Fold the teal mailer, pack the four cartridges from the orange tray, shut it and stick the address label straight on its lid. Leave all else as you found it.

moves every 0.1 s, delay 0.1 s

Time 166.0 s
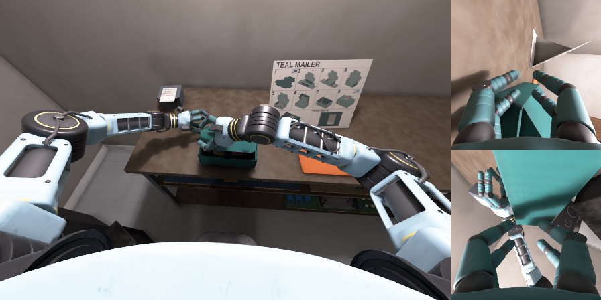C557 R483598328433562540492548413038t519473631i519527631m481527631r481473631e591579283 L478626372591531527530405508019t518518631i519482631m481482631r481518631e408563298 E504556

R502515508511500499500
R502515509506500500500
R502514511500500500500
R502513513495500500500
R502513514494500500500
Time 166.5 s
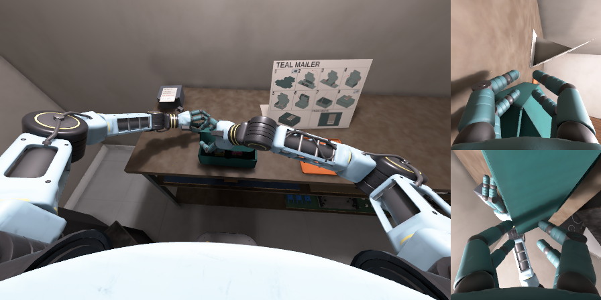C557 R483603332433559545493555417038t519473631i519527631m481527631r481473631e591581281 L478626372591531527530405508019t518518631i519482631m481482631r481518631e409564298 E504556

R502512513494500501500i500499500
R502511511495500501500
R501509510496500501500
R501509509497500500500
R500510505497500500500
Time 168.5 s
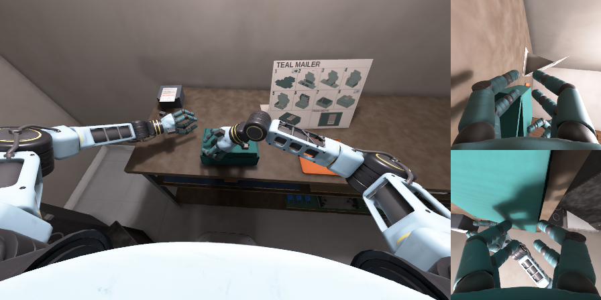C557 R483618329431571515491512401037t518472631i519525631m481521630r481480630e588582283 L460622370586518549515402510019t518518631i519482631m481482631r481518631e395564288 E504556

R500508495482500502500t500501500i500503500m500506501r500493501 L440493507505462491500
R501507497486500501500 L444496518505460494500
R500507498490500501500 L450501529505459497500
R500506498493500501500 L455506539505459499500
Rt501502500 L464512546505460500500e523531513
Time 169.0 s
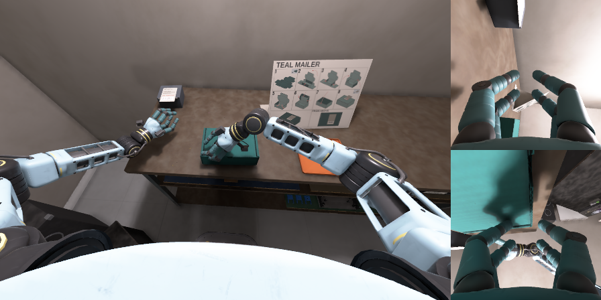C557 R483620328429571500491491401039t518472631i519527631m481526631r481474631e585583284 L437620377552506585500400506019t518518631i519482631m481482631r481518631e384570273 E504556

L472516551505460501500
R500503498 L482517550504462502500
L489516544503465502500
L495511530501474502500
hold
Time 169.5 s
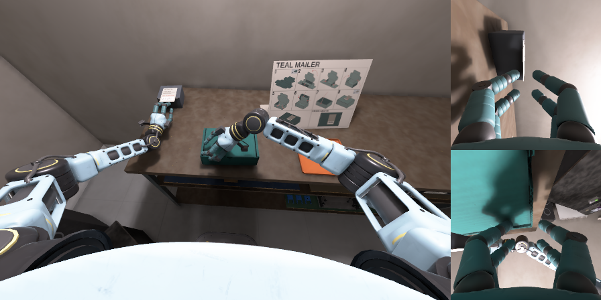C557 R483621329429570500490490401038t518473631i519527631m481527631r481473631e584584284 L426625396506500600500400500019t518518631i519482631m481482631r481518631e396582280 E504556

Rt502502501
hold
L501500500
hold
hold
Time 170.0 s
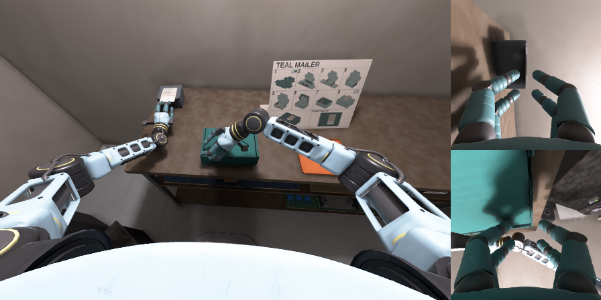C557 R483620329429570500491490401038t518473632i519527631m481527631r481473631e584584284 L425626398496500600501400500019t518518631i519482631m481482631r481518631e402585283 E504556

L500499508t500499500i500501500m500502500r500498500
Rt502502500 L500499517m500501500r500499500
L499499525t500495498i500506498m500506498r500493498
L500499526t500495500i500504500m500505500r500495500
Rt502502499 L500498519t500495500i500504500
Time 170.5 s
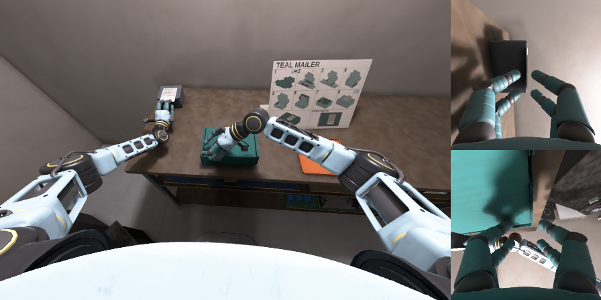C557 R483620329429570500491490401038t518473632i519527631m481527631r481473631e584584284 L425627404496500600501400500014t518515630i519485630m481485630r481515630e405586286 E504556

L500499510i500503501m500503501r500497501
Lt500496500i500503500m500504500r500496500
Lt500495500i500504500m500505500r500495500
Li500504500m500505500r500495500
Lt500501500i500504500m500505500r500501500
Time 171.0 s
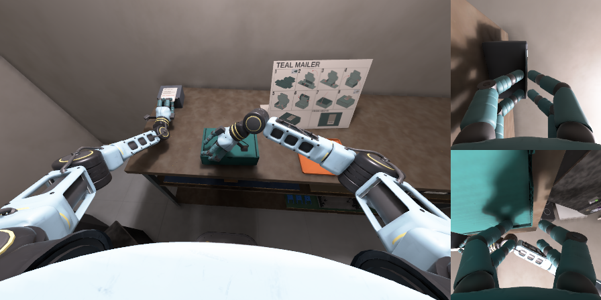C557 R483621329429570500491490401038t519473631i519527631m481527631r481473631e584584284 L425626407496500600501400500003t518509631i519490631m481491631r481510631e410586289 E504556

Lt500501500i500504500m500504500r500501500
Li500504500m500503500
Lt500496499i500503499m500503499r500494498
Lt500491496i500509495m500510494r500486494
Lt500487494i500515491m500516490r500480490
Rt501502501 L501499499t500487494i500515491m500518490r500480490
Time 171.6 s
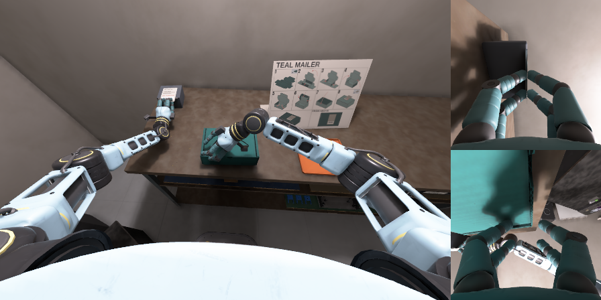C557 R483621329429570500491490401038t519473631i519527631m481527631r481473631e584584284 L425626407496500600501400500000t518508631i519495630m481496630r481508631e410586289 E504556

hold
R502501498t501505500i500496500m500497500r500503500 Lt500489495m500516491r500482491
R506488501499499500500t500504499i500494499m500494499r500506499 L501498496
R514474505501497500500t500508498i500488497m500488497r500512497 L501495493
R531469515504496500500t500511497i500482495m500482495r500518495 L501488488497500500500
R547475523506496500500t500512496i500482494m500482494r500518494 L501479481494500499500
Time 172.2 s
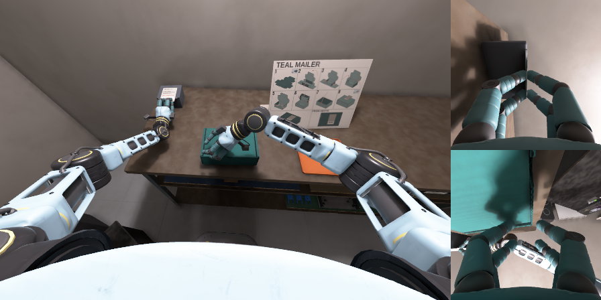C557 R484618329429570499492490401029t519477630i519522630m481522630r481478630e585583284 L425626407496500600501400500000t518507630i519496629m481496630r481507631e410586288 E504556

R559485528506496500500t500501501i500501502m500501502r500499502 L502467474491500499500
R564491532505497500500t500499503i500503504m500504504r500497504 L502458472490500499500
R566496535504497500500t500498504i500504505m500505505r500496505 L502454472489501500500
R566498536503498500500t500502501i500500502m500500502r500500502 L502455473490501500500
R567499535503498500500t500505500i500498501m500498501 L502466479493501500500
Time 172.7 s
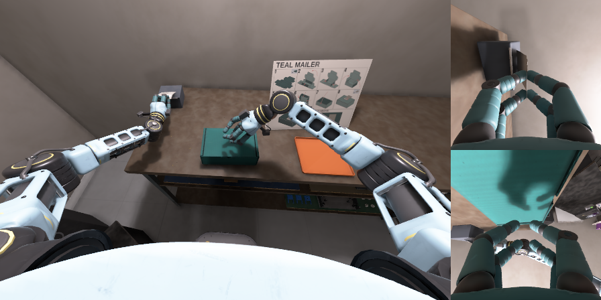C557 R505612340429571500497497400014t519483631i519514630m481514630r481487630e594579282 L425615399496511599499401511000t518507630i519496629m481496630r481507631e395578282 E504556

R563498533503498500500t500506498i500493497m500493497r500507497
R547499523t500503500i500499500m500499500r500501500
R527499513
R510500505501500499500t500499501
hold
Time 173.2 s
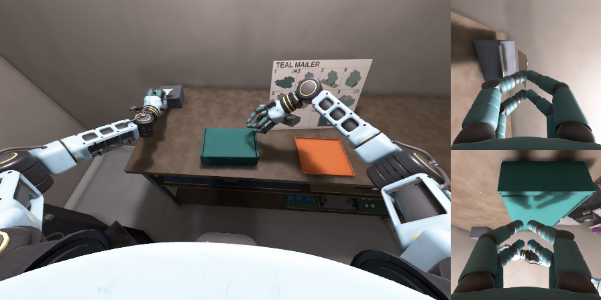C557 R526611351429570500499500400006t519489631i519511630m481511630r481490630e596576281 L425607394496517598500402517000t518507630i519496629m481496630r481507631e388572278 E504556

hold
Rr500499500 L500499498
L503499497e501497503
L517500487499499501500
L534501476498498502500
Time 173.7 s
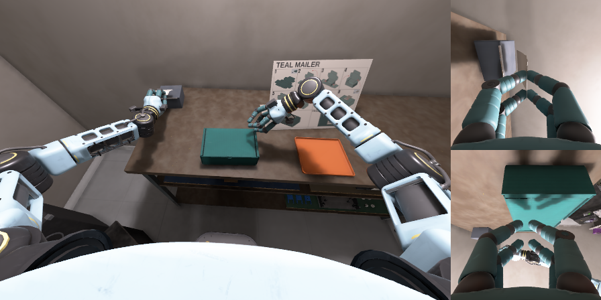C557 R527611352429571501499500400007t519488631i519512631m481512631r481488631e596576281 L426607394497517598500401517000t518507630i519496629m481496630r481507631e388572278 E504556

L548501467498498503500
R501499498 L554501463498499503500
L556501462
L557501462499501500500
L557501462
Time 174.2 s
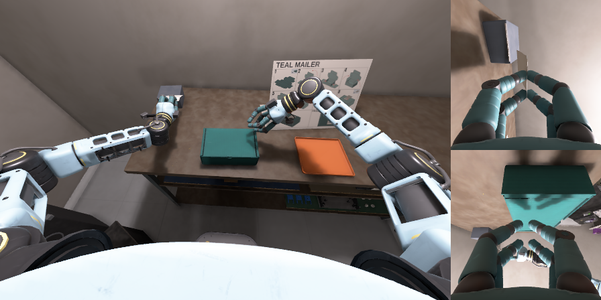C557 R527611352429571501499500400007t519488631i519512631m481512631r481488631e596576281 L442607383494519598502402520000t518507630i519496629m481496630r481507631e390574280 E504556

L557500462500502499500
L556500462500502500500e522515513
L556501462500502500500
L555502461500502500500
L555502460
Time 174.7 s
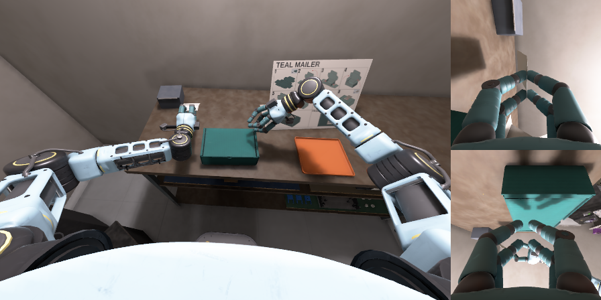C557 R527611352429571501499500400007t519488631i519512631m481512631r481488631e596576281 L464608368496520598502402520000t518507630i519496629m481496630r481507631e398580284 E504556

L554502459
L554502459499500501500
L554501459498500501500
L553500458497500501500
L553500458497500500500e547517508
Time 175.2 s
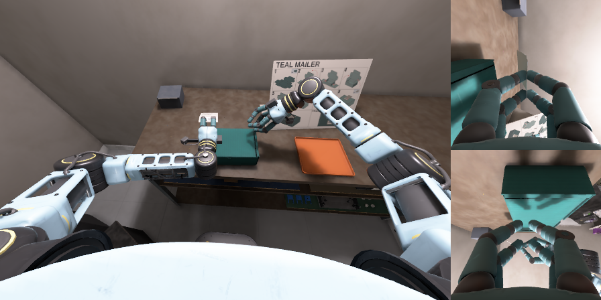C557 R527611352429571501499500400007t519488631i519512631m481512631r481488631e596576281 L485609353497521598503402521000t518507630i519496629m481496630r481507631e411588288 E504556

Re500497501 L551500459496501499500
L547500462496503497500
R496499499 L540503467496505496500
R480500500 L527514474499505497500
R460501500t500501500i500499500r500501500 L514524482i500514493r500482490
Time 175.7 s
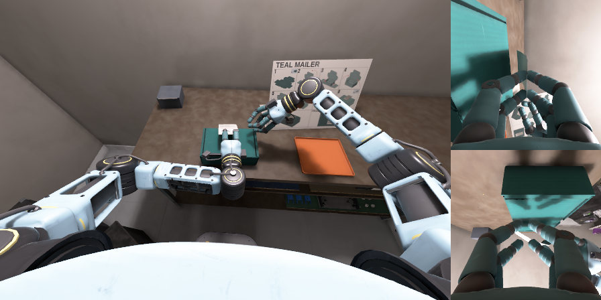C557 R527611352429571501499500400007t519488631i519512631m481512631r481488631e596576281 L504610337500526597502403526000t518507630i519496629m481496630r481507631e428594290 E504556

R444503500500501500500t500504498i500494498m500495498r500506498 L505526489497502499500
R439507499t500501500i500499500m500501500r500501500 L500522492490501499500
R452517499t500503499i500495498m500495498r500504498 L499516494485500500500
R470526499t500505498i500492497m500492497r500507497e482508505 L499513495483500500500
R487529498t500499501i500502501m500500501r500499501 L500508496487500500500
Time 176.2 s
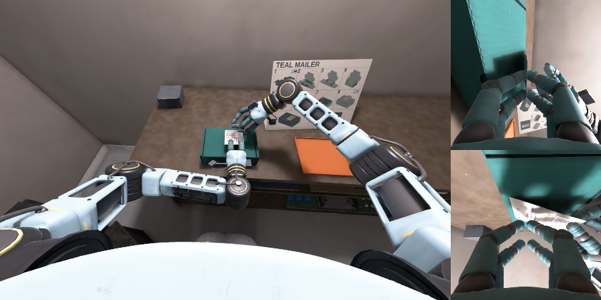C557 R509614352429571501498500400002t519490631i519509630m481510630r481491630e587578286 L508618332503533594501406533000t518507630i519496630m481496630r481507631e431598287 E504556

R496525499t500498501 L500504497492500500500
R499516499 L500501498
Rm500502501
Rt500498501
R500507498t501497501i500503501
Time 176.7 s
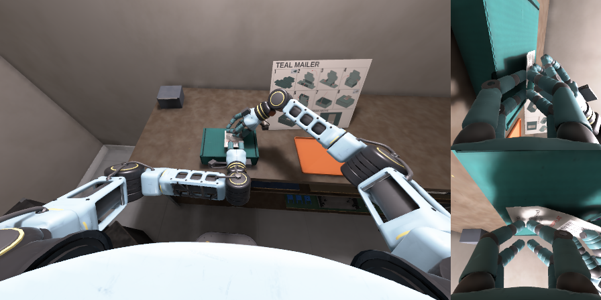C557 R506621353429570502498501400001t518491630i519509630m481510631r481490631e584580286 L508621332502544590501410544000t518507630i519496630m481496630r481507631e430598287 E504556

hold
Rt501496502
Ri500504502
hold
Rt501495502i500505502
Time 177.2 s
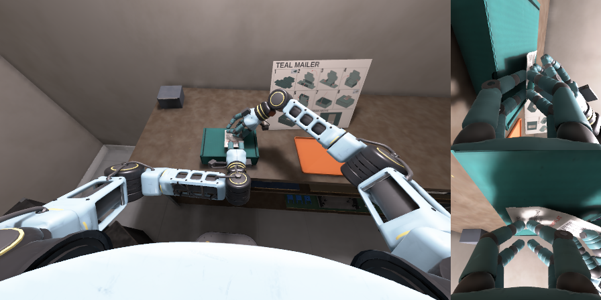C557 R506621353429570502498501400001t518491630i519509630m481510631r481490631e585580286 L508621332503544590501410544000t518507630i519496630m481496630r481507631e431598287 E504556

L500498499
Rt502495502 Lt500492496i500511494m500513493r500486493
Rt502495503i500506503 L500497499t500497499i500504498m500504498r500495498
Rt502494503 Lt500501500i500499500m500499500r500501500
Lt500503500i500497500m500497500r500503500
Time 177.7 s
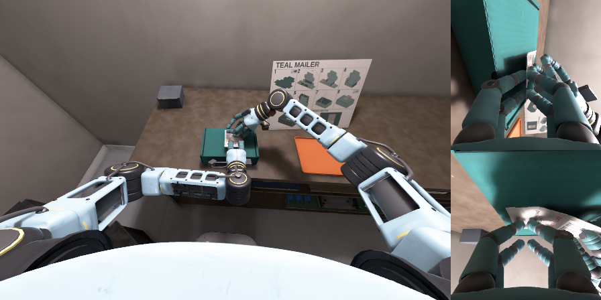C557 R506621353429571502498501400002t518491631i519510630m481510631r481490631e585580287 L508621332503544590501410544000t518507630i519495630m481495630r481507631e431598287 E504556

Lt500505500i500495500m500495500r500505500
Rt502493502 Lt500509500i500490500m500489500r500508500
Ri500507502 Lt500507501i500491501m500489500
Ri500507503 Li500494501m500490499
Rt503492503 Lt500501500m500493499
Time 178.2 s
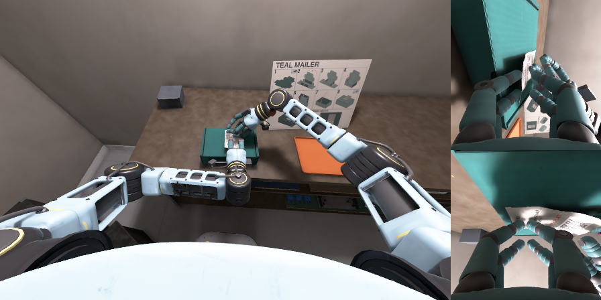C557 R506621353429571502498501400002t518491631i519509631m481510631r481490631e585580287 L508620332502544590501410544015t518516631i519485630m481484631r481515631e431598288 E504556

L500500496
Ri500508503 L499499492m500496500
L499498486i500499500
Rt503491503 L500497480m500498500
L500494470m500499500
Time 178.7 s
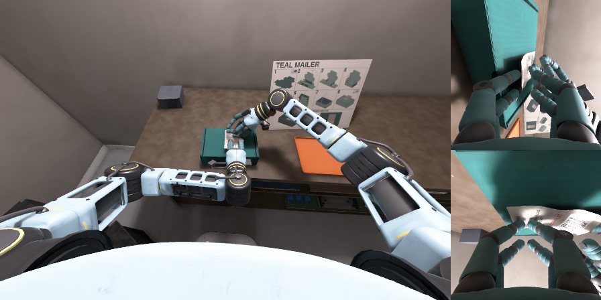C557 R506621353429571502498500400003t519492630i519511631m481510631r481490631e585580286 L508620331502544590501410544017t518516631i519484631m481480631r481516631e431598287 E504556

R499506499t502489503 L498491465
R498500498i500503501 L484484478m500503499
R497494496i500503501 L467480501t500502500i500498500m500501500r500502500
R497492487t501491503 L452478517m500501500
R497493478i500497499 L444478522t500504500i500496500m500498500r500504500
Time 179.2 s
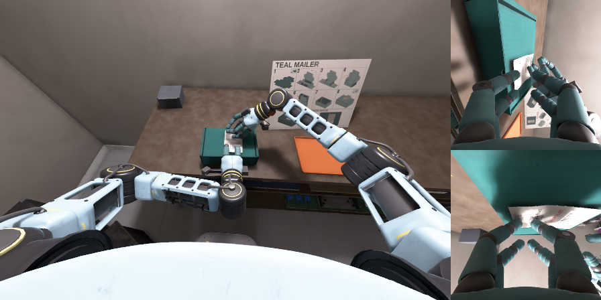C557 R506620352429571502498500400014t520485632i519516633m481510631r481490631e585580287 L502615324503544590501410544019t518517631i519483631m481481631r481517631e427598286 E504556

R499499475t499501500i500495498 L440479520
R500504479t499507498 L440481518t500504500i500496500m500497500r500505500
R500509487t499508498 L439484518i500497500
R500510494t499506498 L438487518t500504500i500496500m500496500r500505500
R499507498 L436490517
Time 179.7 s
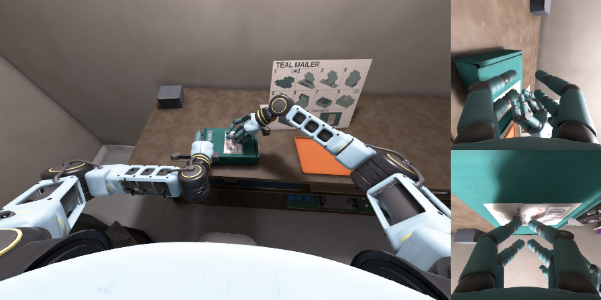C557 R505620345429571502498500400007t519488632i519511631m481510631r481490631e590581283 L479608332503544590501410544028t518522631i519478631m481478631r481522631e404589283 E504556

R499504498 L439492514
R499498496 L454495510
R499492493 Li500499500
R499490482t501502500
R500492472t500501500
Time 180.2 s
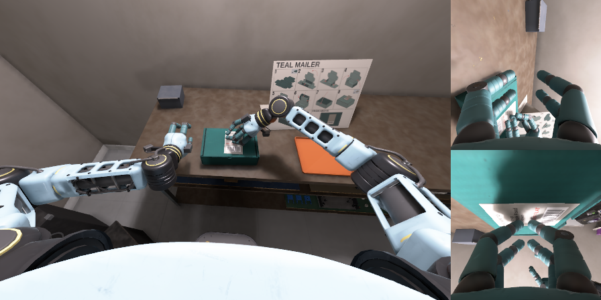C557 R505620344429571502498500400005t518489631i519511631m481510631r481490631e591581282 L461605337503544590501410544033t518525631i519475631m481475631r481525631e386576272 E504556

R501500470
R500506476t500499500
R500510486
R500510493 L500500499
R500508497
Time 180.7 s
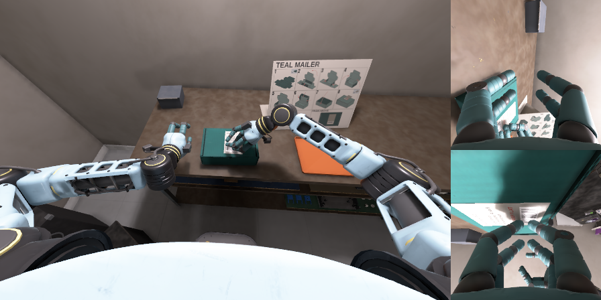C557 R505621335429571502498500400005t519489631i519511631m481510631r481490631e596582278 L461605337503544590501410544034t518525631i519475631m481475631r481525631e385575271 E504556

R500503498
R500496498
R502487498e504492503
R515471498
R531457496t500495500i500505500m500506500r500494500
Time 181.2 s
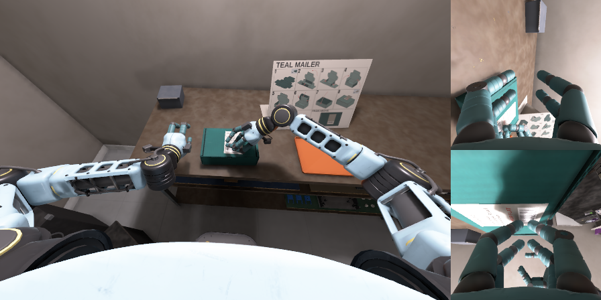C557 R505619335429571502498500400005t519489631i519510631m481510631r481490631e596582277 L461605337503544590501410544034t518525631i519475631m481475631r481525631e385575271 E504556

R547453494
R557454493t500495500i500506500m500506500r500494500
R563460493t500494500i500507500m500507500r500493500
R567465494t500495500i500506500r500494500
R570471494t500492500i500509500m500508500r500491500e529479471
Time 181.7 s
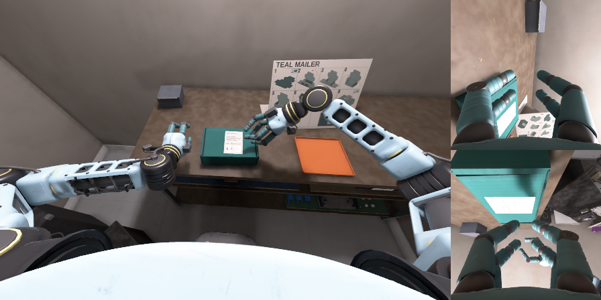C557 R524603333429571502497500400019t519482631i519518631m481518631r481482631e607574272 L461605337503544590501410544034t518525631i519475631m481475631r481525631e385575271 E504556

R568477494e525481472
R551485495m500505500e517485480
Ri500502500r500498500
R512496498
hold
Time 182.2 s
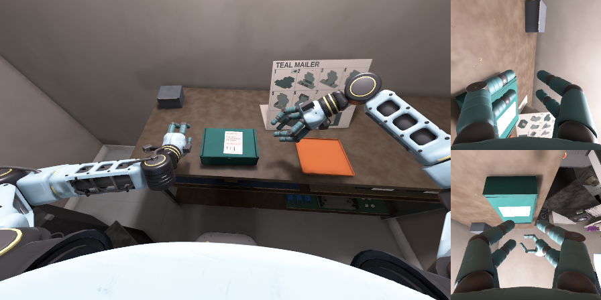C557 R544596331429571502498500400034t519475631i519525631m481525631r481475631e616568262 L461605337503544590501410544034t518525631i519475631m481475631r481525631e384575271 E504556

hold
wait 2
R500500499
R490503504
R473508512
R456514519
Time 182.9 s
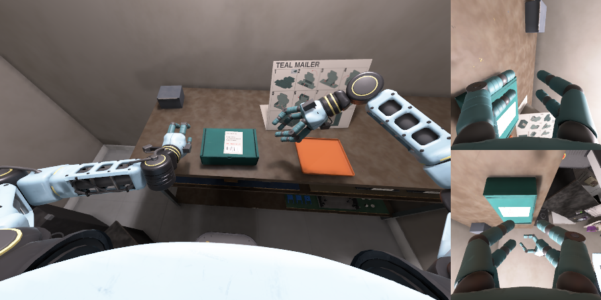C557 R545596332429571502498500400034t519475631i519525631m481525631r481475631e616568262 L461605337503544590501410544034t518525631i519475631m481475631r481525631e385575271 E504556

R446518524
R442521524
R442524524
R444527521e462512531
R446530518
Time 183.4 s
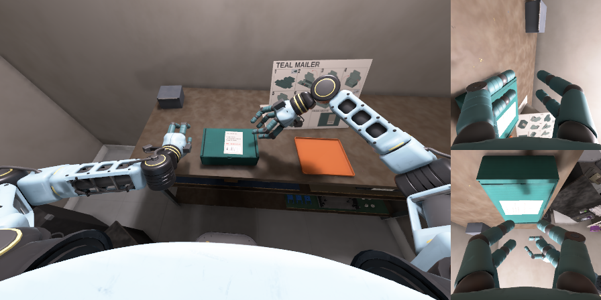C557 R526603340429571501498499400034t519475631i519525631m481525631r481475631e604574275 L461605336503544590501410544034t518525631i519475631m481475631r481525631e385575271 E504556

R451532515
R457534512
R467532508
R480527504
R491522501
